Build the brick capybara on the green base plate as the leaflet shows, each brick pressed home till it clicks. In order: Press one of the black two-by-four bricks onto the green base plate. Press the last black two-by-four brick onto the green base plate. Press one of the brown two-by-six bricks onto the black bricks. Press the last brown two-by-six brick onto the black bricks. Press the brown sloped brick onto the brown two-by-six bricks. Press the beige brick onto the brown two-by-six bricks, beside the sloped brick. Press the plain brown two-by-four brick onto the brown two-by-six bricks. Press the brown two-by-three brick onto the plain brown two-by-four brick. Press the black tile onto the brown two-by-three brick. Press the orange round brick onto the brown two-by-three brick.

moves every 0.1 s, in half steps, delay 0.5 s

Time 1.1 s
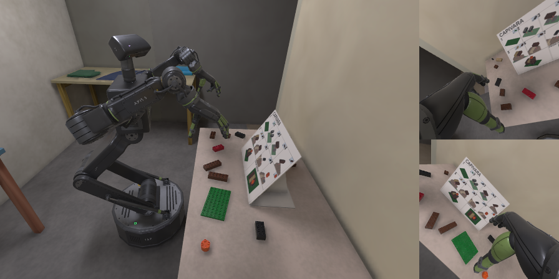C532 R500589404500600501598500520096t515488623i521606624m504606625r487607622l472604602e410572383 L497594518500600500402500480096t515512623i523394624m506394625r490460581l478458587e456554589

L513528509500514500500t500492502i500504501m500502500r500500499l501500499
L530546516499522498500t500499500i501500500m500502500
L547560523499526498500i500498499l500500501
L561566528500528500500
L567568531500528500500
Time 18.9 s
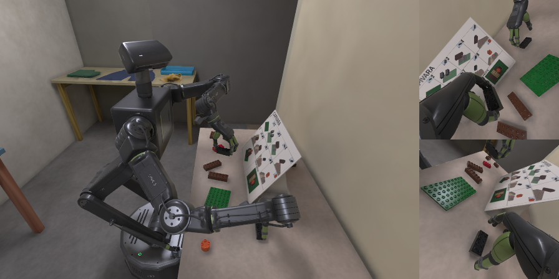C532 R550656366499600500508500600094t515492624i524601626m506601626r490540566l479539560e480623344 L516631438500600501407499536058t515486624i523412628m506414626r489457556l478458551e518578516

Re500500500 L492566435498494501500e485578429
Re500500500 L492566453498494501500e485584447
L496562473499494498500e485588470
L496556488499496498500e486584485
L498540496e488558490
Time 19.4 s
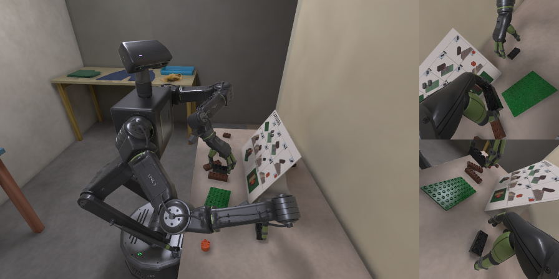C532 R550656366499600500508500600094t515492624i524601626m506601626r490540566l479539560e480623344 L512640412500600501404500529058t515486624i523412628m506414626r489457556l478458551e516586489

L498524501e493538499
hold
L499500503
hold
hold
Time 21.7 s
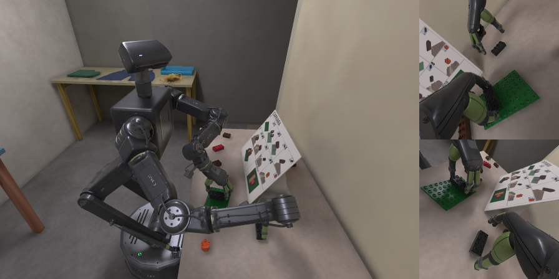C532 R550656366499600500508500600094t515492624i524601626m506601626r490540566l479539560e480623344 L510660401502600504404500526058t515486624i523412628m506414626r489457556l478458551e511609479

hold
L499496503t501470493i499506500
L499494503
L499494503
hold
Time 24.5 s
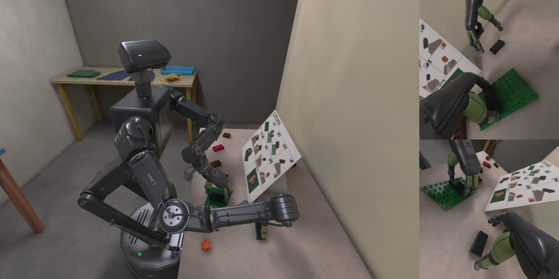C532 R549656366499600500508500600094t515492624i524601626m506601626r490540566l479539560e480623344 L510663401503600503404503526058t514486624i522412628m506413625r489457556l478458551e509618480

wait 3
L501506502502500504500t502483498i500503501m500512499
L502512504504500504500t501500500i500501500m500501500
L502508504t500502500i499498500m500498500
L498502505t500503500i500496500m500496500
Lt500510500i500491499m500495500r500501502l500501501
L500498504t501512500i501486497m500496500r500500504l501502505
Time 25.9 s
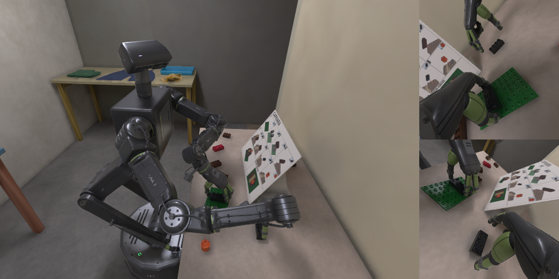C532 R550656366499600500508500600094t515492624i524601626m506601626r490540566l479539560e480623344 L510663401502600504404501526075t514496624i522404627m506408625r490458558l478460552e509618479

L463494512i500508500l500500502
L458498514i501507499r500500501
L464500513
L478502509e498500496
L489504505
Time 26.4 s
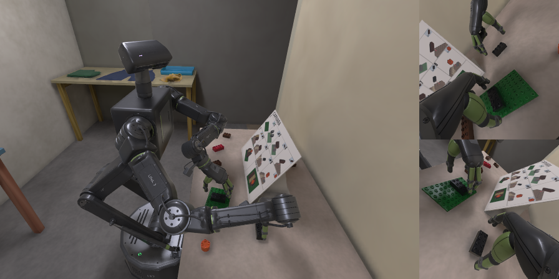C532 R550656366499600500508500600094t515492624i524601626m506601626r490540566l479539560e480623344 L509657402502600505403501526079t515498624i523399626m506408625r490460564l479461558e509616479

L496508502
L498510501
L498512501
L499516503
L497522504
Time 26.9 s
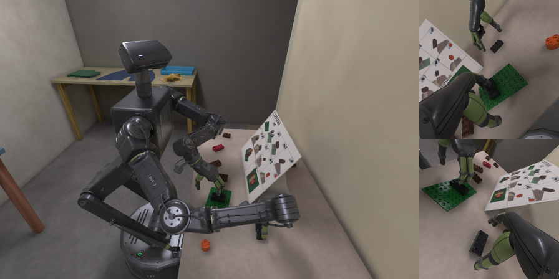C532 R550656366499600500508500600094t515492624i524601626m506601626r490540566l479539560e480623344 L500658405502600504403501526075t515498624i524409626m507408625r490460566l479461559e509617478

L497528504m500500501
L497532504
L500536504
L500536504m500501501
Li501501501
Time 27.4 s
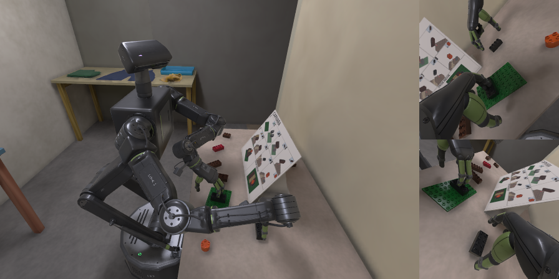C532 R549656366499600500508500600094t515492624i524601626m506601626r490540566l479539560e480623344 L500660404503600503403502526075t515498624i524408625m506408624r490460566l479461559e508618478

Lm501501502
L501532506i502501501
L501518506
L500502504i502501501m501501502
L500486504i502502501
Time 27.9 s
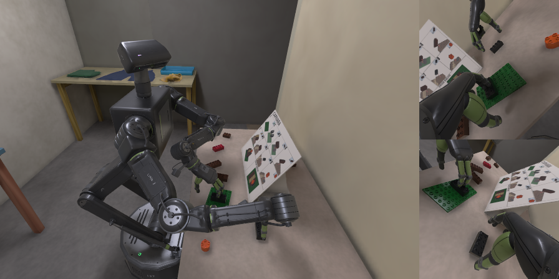C532 R549656366499600500508500600094t515492624i524601626m506601626r490540566l479539560e480623344 L500661404507600501404507526075t515498624i523408625m506408624r490460566l479461559e508619478

L497472504
L497474504
Li499499500m500500499
hold
hold
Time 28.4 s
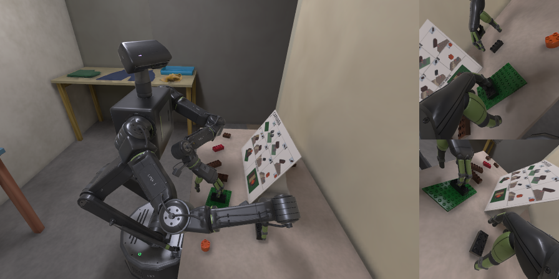C532 R550656366499600500508500600094t515492624i524601626m506601626r490540566l479539560e480623344 L500660404505600503404504526074t515498624i524408625m507409626r490460566l479461559e508619478

R500508500t500507501i500496500m500496500
R499518498
R498528501t500506500i500496500m500496500
R498532501t500503500i500497500m500495500
R498528501t500503500i500497500
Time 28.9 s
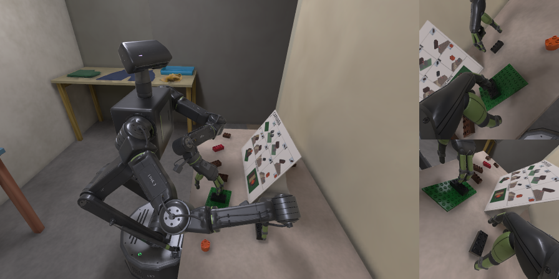C532 R550656366499600500508500600094t515492624i524601626m506601626r490540566l479539560e480623344 L500656405502600504404501526074t515498624i524409626m507409626r490460566l479461559e508617478

R498520501t500504500i500497500m500495500
R499508503i500497500m500495500
Rt500503500i500497500m500495500
R498498501t500503500i500497500m500495500
Rt500504500i500497500m500495500
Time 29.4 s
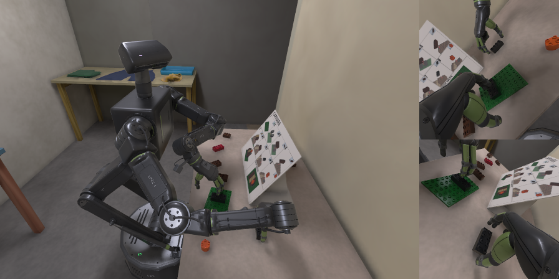C532 R550663365499600500508500600080t515500625i524595626m506594625r490540566l479539560e479625345 L500656404502600504403501526074t515498624i524409626m507409626r490460566l479461559e508617478

Ri500497500m500495500
Rt500503500i500497500m500495500
Rt500503500i500497500m500495500
Rt500504500i500497500m501499500
Rt500499500i500497500
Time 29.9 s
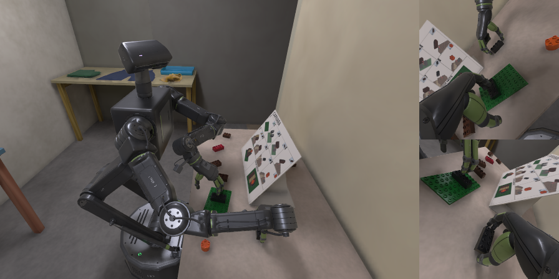C532 R550665366499600500508500600068t515505625i524590626m506587625r490540566l479539560e479626345 L500656405502600504403501526074t515498624i524409626m507409626r490460566l479461559e508617478

Ri500497500
Ri500497500
Ri500496500
Ri500496500 Lt500494500i500503499m500505499
Ri500496500
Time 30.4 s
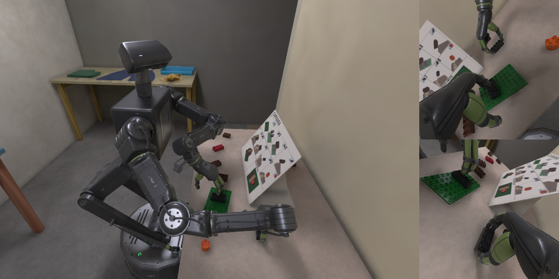C532 R550665365499600500508500600062t515507625i524586626m507584626r490540566l479539560e479626345 L500656405502600504403501526074t515498624i524409626m507409626r490460566l479461559e508617478

Rt500512500i500496500m499494499r500500499l500500499 Li500504500
Rt501526498i499491499m499488498r500500497l500500497 Lt500497500
Rt502536494i499485498m499484496l501500497 L497498504498502501500t500492500i500504500m500504500r500500499l500499499e504492503
R499494503t502533494r500500497 L500498513496510502500t500499500i500502500m500501500r500500501l500499500
R497488504500498500500t502534494i499482497m500482496r500500497l501501498 L503496528495518503500t500501500r500500501
R494480505500488500500l501501498 L505498555495526503500r500500501
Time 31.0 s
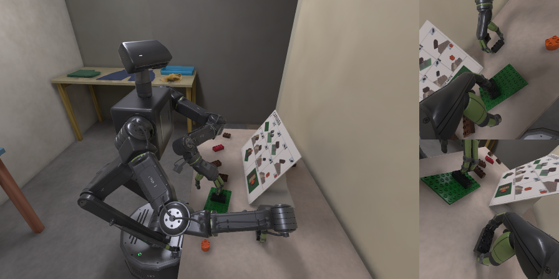C532 R550665365499600500508500600062t515505625i524581626m507583626r490540566l479539560e479626345 L500656405502600504403501526065t515493624i524412625m507413625r490460566l479461559e508617478

R488474508500478500500r500500497l500500498 L507498581495532503500
R478472513498470501500t503534493r500500497l500500498 L509498598496534502500
R466472517498464501500 L509498607498534501500e517488637
R458470519500462500500i498483497r500501497l500501498e493484486 L510498609500534500500
R453472521500462500500e487476478 L510498609500534500500
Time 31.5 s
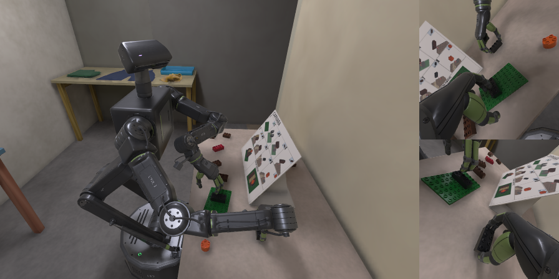C532 R550664366499600500507500600058t515509625i524581626m506582625r490540562l479540556e480625345 L501656408501600502406500535060t515490624i524415625m507415625r490460566l478460559e512617488

R449478523500464500500e486474476 L510498609500534500500
R450484525501464502500r500501499l500501498e487470478 L512498604500534500500
R450492525501464502500e488474481 L510500587501532502500
R452496524500464500500e489476483 L507500564501528502500
R453498521500462500500r500501499e491480487 L504500534500520500500
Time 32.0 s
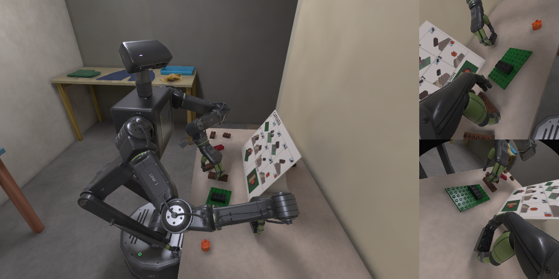C532 R542657369499600499476500597057t515509625i524581626m507581625r490541558l478541553e479621343 L503656436500600499423500563061t515491624i524415625m507415625r490460567l478460559e515614526

R453498521501464502500e493482490 L500498513500510500500
R451498522501464502500e496480491 L500498504
R452498524501464502500e496484493
R452498524500464500500e496484493
R450498525500462500500e500482496
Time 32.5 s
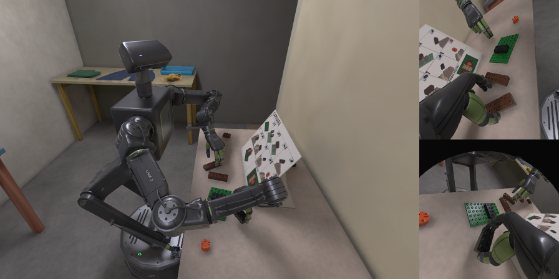C532 R528654376500600499444501583057t515509624i524581625m507581625r490542557l478542551e475614337 L506656458499600499444500583061t515491624i524415625m507415625r490460567l478460559e504608555

R451498522500462500500e501484497
R457498521501464502500e502490499
R466498517501464502500e508490503
R475498512500466500500e514486506
R486498507500478500500e512488505
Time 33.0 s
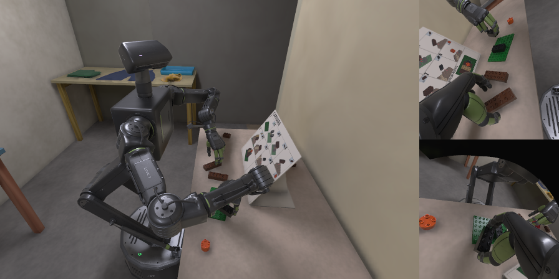C532 R515654382500600499419501558057t515509624i524581625m507581625r490542556l478542551e474609335 L506656459499600500446500584061t515491624i524415625m507415625r490460567l478460559e504607556

R494496505500488500500e509492504
Re505490502
R498498501
hold
hold
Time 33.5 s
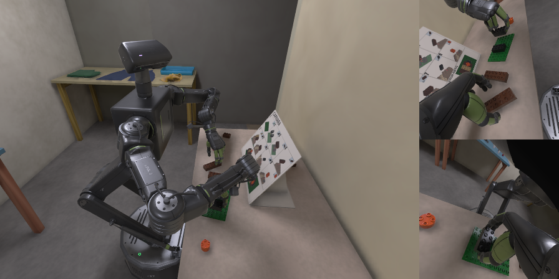C532 R506654386500600499404500529057t515509624i524581625m507581625r490542556l478542551e475606335 L506656459499600500446500584061t515491624i524415625m507415625r490460567l478460559e504607556

R502500504
R506500504
R507502505500498500500e513490507
R506504504e513488507
R504514503e507500505
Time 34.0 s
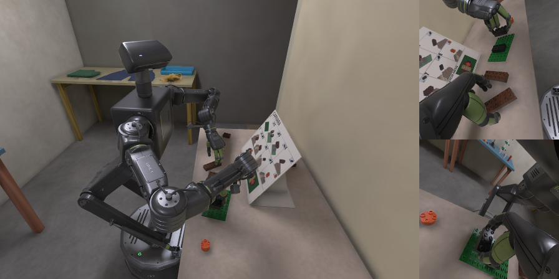C532 R506654386500600499403500525057t515509624i524581625m507581625r490542556l478542551e476604335 L506656459499600500446500584061t515491624i524415625m507415625r490460567l478460559e504607556

R498526501e501508502
R498530501
R498524501
R498518501
R498510501
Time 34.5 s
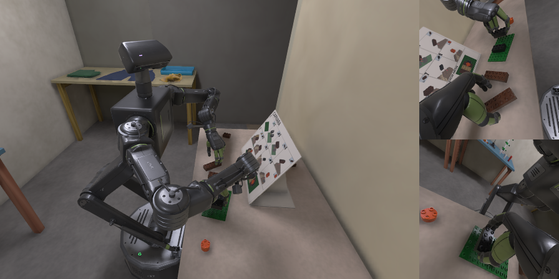C532 R508655387500600499403500525057t515509624i524581625m507581625r490542556l478542551e478603336 L506656459499600500446500584061t515491624i524415625m507415625r490460567l478460559e504607556

hold
R498500501
hold
hold
R498506501t502537492i498482497m499482495r499501500
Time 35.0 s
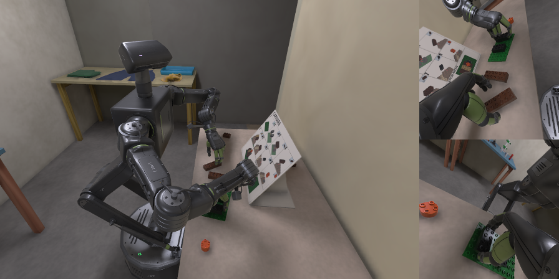C532 R508662387500600499403500525057t515509624i524581625m507581625r490542556l478542551e478606337 L506656459499600500446500584061t515491624i524415625m507415625r490460567l478460559e504607556

R498512501
R498518501
R498522501
R498522501
R501524502
R501524502
R501526502
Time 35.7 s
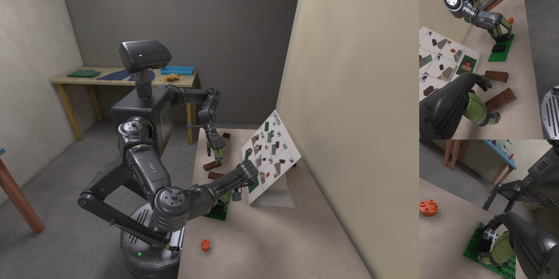C532 R508663387500600499403500525057t515508624i523581625m506581625r490543556l478542550e478606337 L506656459499600499446500584061t515491624i524415625m507415625r490460567l478460559e504607556

hold
hold
L502508495t500494500i500505500m500505501
L501518493500502500500
L499530494i500505500m500505500
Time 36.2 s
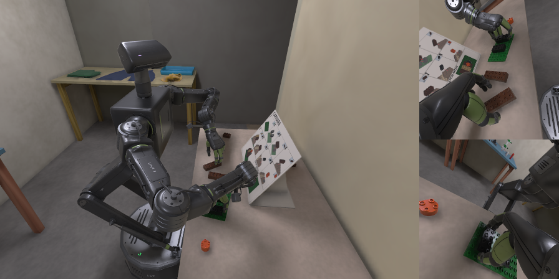C532 R507664387500600499403500525057t515508624i523580625m506580624r489543556l478542550e478607337 L505656459499600499446500584061t515491624i524415625m507415625r490460567l478460559e504607556

L500534496t500496500i500505500m500505500
L501530497t500496500i500505500m500505500
L502522499i500505500m500505500
L502512499t500496500i500505500m500505500
Lt500496500i500505500m500505500
Lt500496500i500505500m500505500
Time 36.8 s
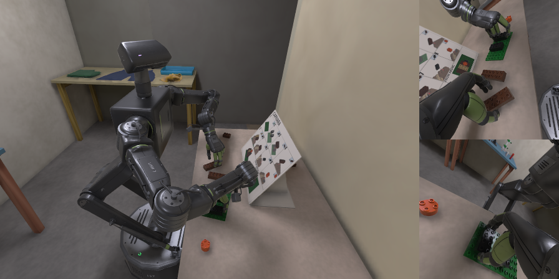C532 R507664387500600499403500525057t515508624i523580625m506580624r489543556l478542550e478607337 L505661458499600499447500585051t515486624i524420625m507420625r490460567l478460559e504610555

Lt500496500i500505500m500505500
Lt500496500i500505500m500505500
L503500501t500496500i500505500m500505500
Lt500499500i500506500m500505500
Lt500496499i500502499m500502499r500500499
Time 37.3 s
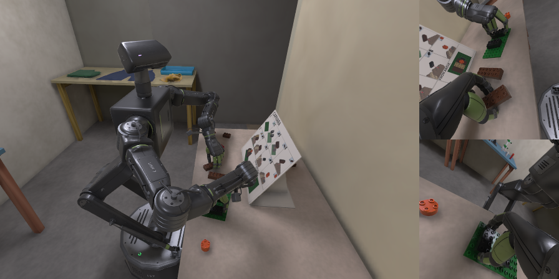C532 R507664387500600499403500525057t515508624i523580625m506580624r489543556l478542550e478607337 L505665458499600499447500585037t515480624i524428625m507428625r490460567l478460559e503614555

Lt501488497i499505498m499504497r500500497l501500498
Lt502480495i499507498m499507497
Lt502479495i498509498m499508497r500500497l501500497
Li498510497m500509497r500500497
L504500498t501481495m500510496r500500497l500500498
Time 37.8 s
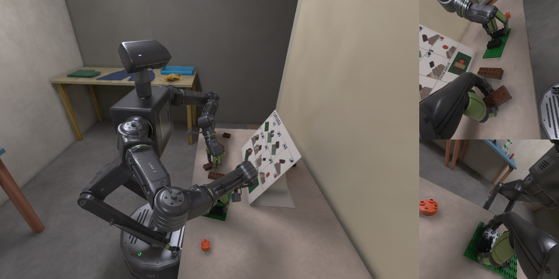C532 R507664387500600499403500525057t515508624i523580625m506580624r489543556l478542550e478607337 L505665458500600499447500585029t515478624i524435626m507434626r490460566l478460559e503614555

L505502497i499511497r500500497l500500498
Lr500500497l500500498
hold
Lr500499497l500499498
hold
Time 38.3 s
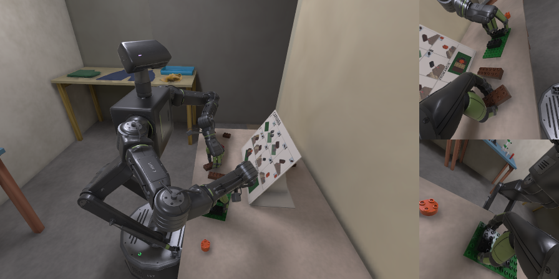C532 R507664387500600499403500525057t515508624i523580625m506580624r489543556l478542550e478607337 L505665458499600499447500585026t515475624i523434625m506434625r490460562l479460556e503614555

R501524502t501525497i499488499m500489498 L502498499
R501516502t500506500i500497500m500497500 L502490499r500499499l500499498
R501508502t500498500i500502500m500501500 L503476496500498500500
R500502500t500497500i500504500m500503500 L503456487500492500500
R500498500t500494500i500506500m500506500r500499501l500500501 L504446476500486500500m499509497r499499499
R498496501t500486500i500517500m500517501r500498503l500498504 L503454456500480500500
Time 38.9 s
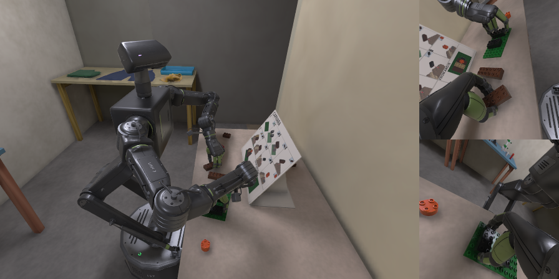C532 R507664387500600499403500525057t515508624i523580625m506580624r489543556l478542550e478607337 L505665458499600499447500585026t515475624i524434625m506434625r490459558l478459553e503614555

R498494501t500490500i500514500r501497505l501497504 L505468437500476500500e546490408
R498488501t500496500i500508500m500509500r500499506l500499504 L507480420502474499500
R497478499m500501500r500500504l501500502 L510490412502474499500
R496458493r500500504l501500502 L512496407500472500500
R497440481r500500502l501500502 L510498408499472498500
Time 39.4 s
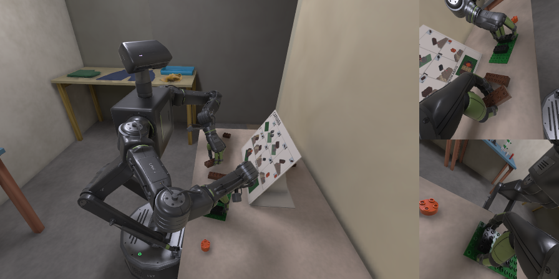C532 R508664387500600499403500525074t515500624i524589625m507589625r490542557l478541552e478607337 L507655452499600499439500579026t515475624i524434625m506434625r490458556l478458551e509610547

R495432458r500500502e479456481 L509496406499474498500e506504386
R492434435r500500502l500500502e467446474 L511498405499474498500e497498387
R491448415e457454472 L512498407499472498500e489498394
R491464406l500500502e454462476 L510498412499474498500e480496394
R491480402498500501500l500500501e456472479 L508498418499474498500e475498405
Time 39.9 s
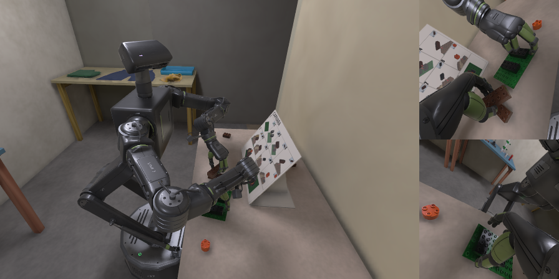C532 R508656385500600500403500525087t515496624i524597625m507597625r490541564l479539557e476603335 L510653428500600500421500561026t515475624i524434625m506434625r490458556l478458551e517611515

R491494402e461476484 L509500428497474499500e471500416
R493504405e467476487 L508502445498476501500e472500431
R494512416e476482492 L505504464500480500500e477498449
R495528436e484498495 L500506482499488498500
R495538458e492506497 L499506494499494498500
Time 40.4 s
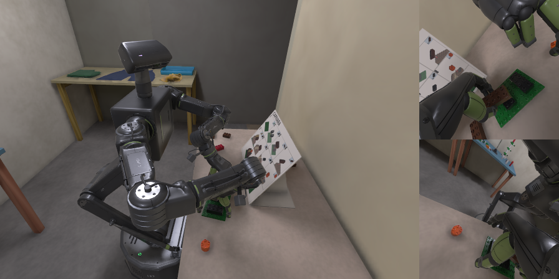C532 R506644364500600500403500525086t515496624i524597625m507597625r490541566l479539559e467593330 L513652405500600500409500542026t515475624i524434625m506434625r490458556l478458551e515610491

R496532479e502510499 L500504500
R499518494
R498508501500500500500
hold
hold
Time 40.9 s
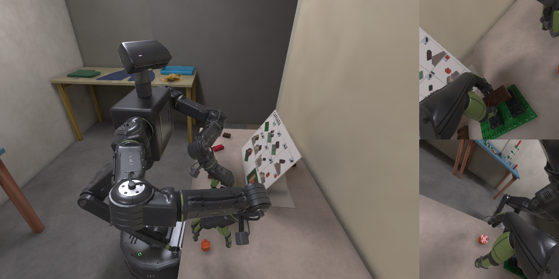C532 R505650340500600499403500525086t515496624i524597625m507597625r490540566l478539559e459589326 L515654393500600500403500525026t515475624i524434625m506434625r490458556l478458551e509611475

hold
hold
R499496503 L497498504
L496496504
R499496503 L496496504
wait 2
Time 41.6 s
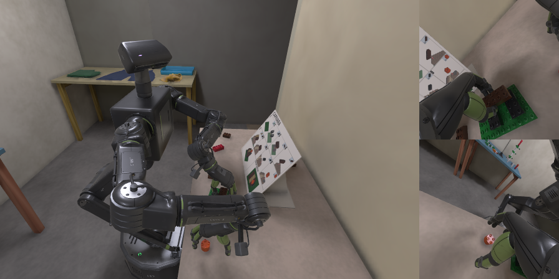C532 R505653339500600499403500525086t515496624i524597625m507597625r490540566l478539559e459590326 L515654393500600500403500524026t515475624i524434625m506434625r490458556l478458551e509611475

L497498499
L496500496
L496502496500502500500
L496504497
L498508501
L498512501
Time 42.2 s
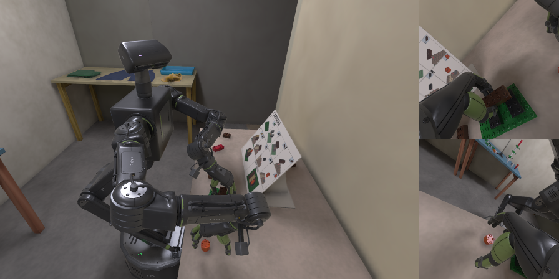C532 R505652340500600499403500525086t515496624i524597625m507597625r490540566l478539559e459590326 L514654393500600500403500524026t515475624i524434625m506434625r490458556l478458551e509611475

L499512503
L498508501
hold
hold
L499506503t501477493i498513496m500511496r500499500
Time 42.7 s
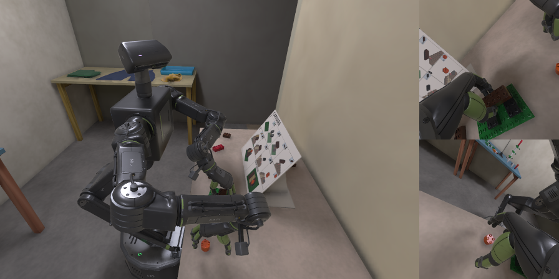C532 R505652340500600499403500525086t515496624i524597625m507597625r490540566l478539559e459590326 L514656392500600500403500525026t515475624i524434625m506434625r490458556l478458551e508612474

L497512504t502468488i498518494m500515494
L497516504t503467488m500516494
L499520503500500500500t503466487i498519493
L499524503
L499524503t504466487i497518494m499517493
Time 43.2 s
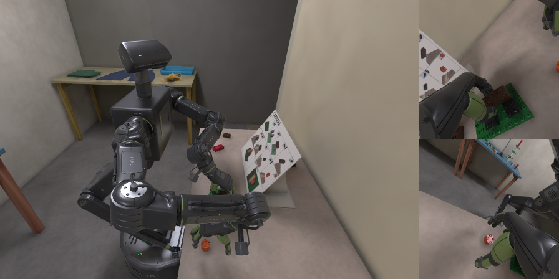C532 R505652340500600499403500525086t515496624i524597625m507597625r490540566l478539559e459590326 L514658392500600500403500525026t515475624i524434625m506434625r490458556l478458551e508613474

L499524503
hold
L499524503
hold
hold
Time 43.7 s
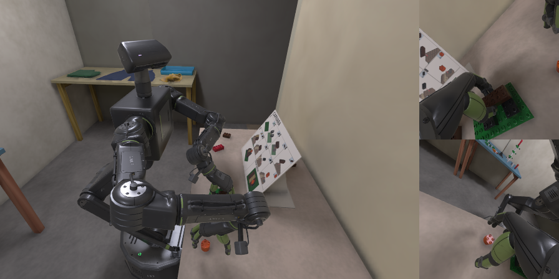C532 R505652340500600499403500525086t515496624i524597625m507597625r490540566l478539559e459590326 L514659392501600499403501525025t515475624i524435625m507435625r490457556l478458551e508613474

L497516504t502482495i499509497m499509497
L497508504t500501500i500501500m500501500
R501498502 L499504503t500502500i500498500m500498500
L497500504t500504500i500496500m500496500
L497498504t500509500i500488500m500489500r500501502l500501501
Lt501523500i500476500m500475500r500502504l501503503
L499496503t501529500i500468500m500468500r500501503l501502505
L498492505t501524499i500475499m500471500r500501507
L498488514t500515498i500487499l500500502
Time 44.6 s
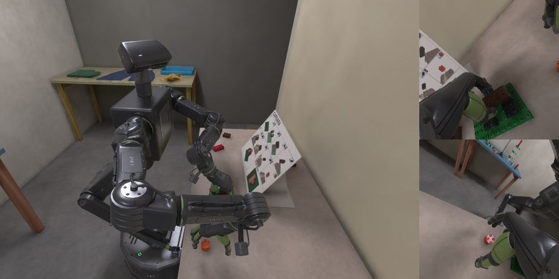C532 R505653339500600499403500525086t515496624i524597625m507597625r490540566l478539559e459590326 L514659392500600500403500525030t514478624i524433625m506433625r490457556l478458551e508613474

L496486529t500506499i500495499r500501505l500500502
L495486556i500497499e521496543
L495488583l501500502e529498566
L494492604e529506584
L494496613i500499500l500500502e525508595
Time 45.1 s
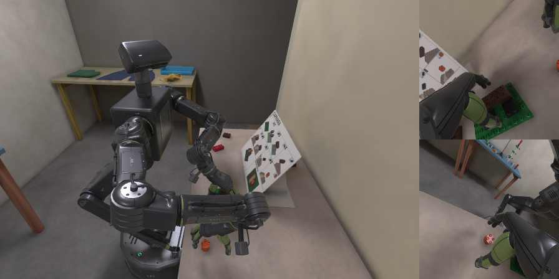C532 R505652340500600499403500525086t515496624i524597625m507597625r490540566l478539559e459590326 L514659392500600500403500525091t515506624i524400625m506400625r490459561l479461555e508613474

L492498614l500500502e519504596
L493498606e512500590
L494500590
L495500567
L496498538501498502500
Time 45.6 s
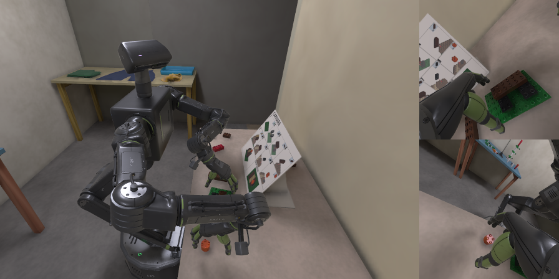C532 R505652340500600499403500525086t515496624i524597625m507597625r490540566l478539559e459590326 L513656413501600499403501525096t515512623i524395624m506393625r490460566l479461558e515614495

L497498517
hold
hold
hold
L500508500
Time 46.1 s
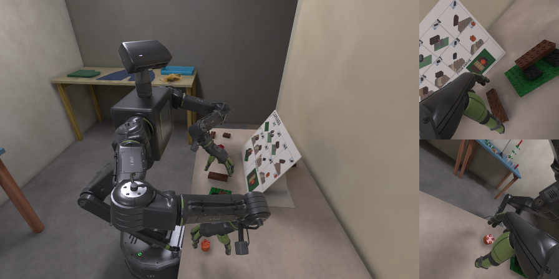C532 R505652340500600499403500525086t515496624i524597625m507597625r490540566l478539559e459590326 L512656436500600499403501525096t515512623i524394624m506393625r490460566l478461560e516615514

L502518499
L502528499
L501532502
L501528502
L498520501
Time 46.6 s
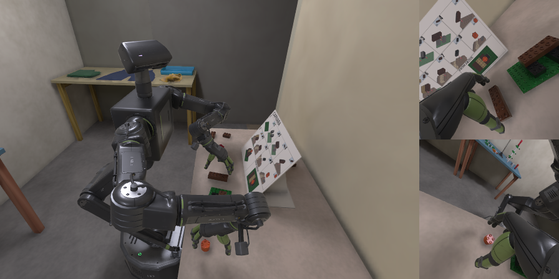C532 R505652340500600499403500525086t515496624i524597625m507597625r490540566l478539559e459590326 L512657437500600499403500524096t515512623i524394624m506393625r490460566l478461560e516615514

L498510501
hold
L499498503
hold
Lt500495501i500508501m500506500
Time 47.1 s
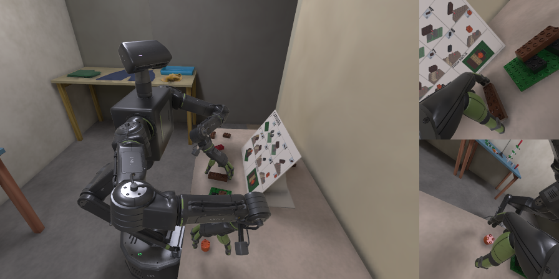C532 R505652340500600499403500525086t515496624i524597625m507597625r490540566l478539559e459590326 L512664436500600499403500524096t515512623i524394624m506393625r490460566l478461560e515619515

Li500509501
Li500508501m500506500
Li500501501m500506501
Lm500506501
Lt500496501i500502500m500501500
Lt500483503i499509501m500505500r500500499l500500499
Lt500470503i499515501m500512500r500500497l501500497
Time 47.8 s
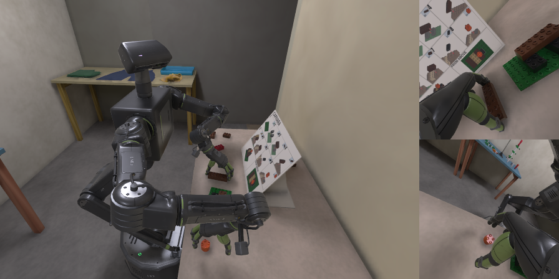C532 R505652340500600499403500525086t515496624i524597625m507597625r490540566l478539559e459590326 L512665436500600499403500524095t515509624i524400625m506399625r490460566l478461560e515619515

Lt501460501i499519502m500518499
Li499520502r500500497l501499497
Lm500519499r500500497l501499497
hold
Lr500500497l500500498
